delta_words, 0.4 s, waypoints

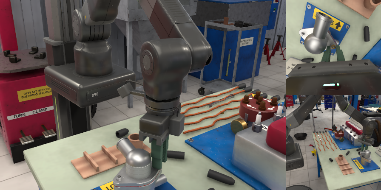R 39 375 525, 0 100 1, 44 -1 90, 17. Camera 465, 0 39 92, 100 -1 0

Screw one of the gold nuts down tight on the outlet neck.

R away 4 ccw 29
